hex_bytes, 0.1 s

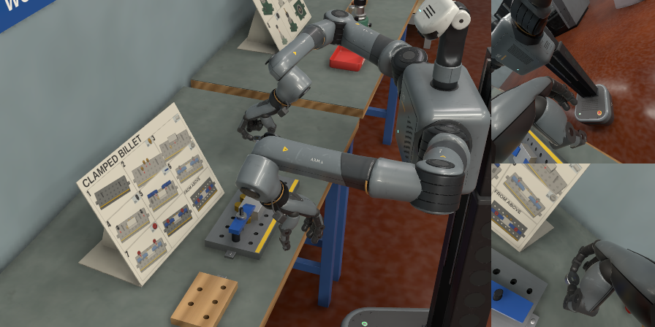R 25 1044 1661, 0 100 1, -93 0 37, 11, tips 17 27 108, 25 64 110, 6 45 65, -13 42 58. L 114 990 1154, -1 100 0, -88 -1 -48, 50, tips 16 -13 124, 27 -80 125, 6 -80 124, -16 -80 121. Camera 2025, 0 56 83, 100 1 0

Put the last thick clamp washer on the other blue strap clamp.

8E57577DA7FD8007BBFFF800800800800800800800800800800800800800800800800800800798800800800800800800800800800800800800
